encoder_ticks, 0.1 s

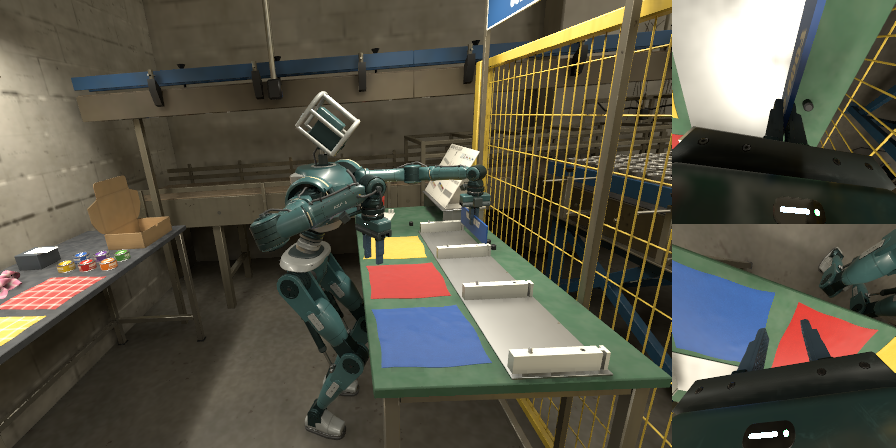R joints 92 91 -73 128 103 -106 -9, 299 -373 156, -1 0 -100, -75 66 1, 46. L joints 89 24 -83 56 85 -96 -43, 606 201 88, 0 1 -100, 96 28 0, 4. Torso joints 355. Base. Camera 502 -1283 559, -31 90 -30, 95 30 -7
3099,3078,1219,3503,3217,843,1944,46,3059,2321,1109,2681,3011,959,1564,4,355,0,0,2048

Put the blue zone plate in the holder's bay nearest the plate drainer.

3099,3078,1219,3503,3217,843,1943,46,3056,2321,1109,2682,3010,962,1565,0,355,0,0,2048
